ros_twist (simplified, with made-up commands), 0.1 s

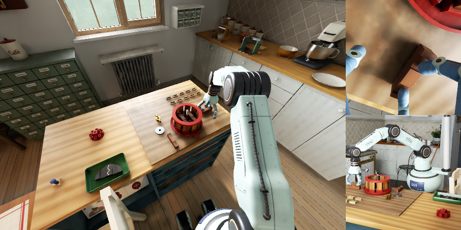R 560 -249 35, 0 0 -100, 98 19 0, 74, tips 0 -71 147, 28 16 132, -28 16 132. Base. Camera 50 184 664, 64 -22 -73, -33 -94 0

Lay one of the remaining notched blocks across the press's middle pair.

twist: {linear: {x: 0.000, y: 0.000, z: 0.000}, angular: {x: 0.00, y: 0.00, z: 0.00}}
gripper: {position: 0.070}
thumb: {thumb_x: 0.000, thumb_y: 0.000, thumb_z: 0.000}
index: {index_x: -0.016, index_y: -0.010, index_z: 0.010}
middle: {middle_x: 0.016, middle_y: -0.010, middle_z: 0.010}
cmd_vel: {linear: {x: 0.000, y: 0.000}, angular: {z: 0.00}}
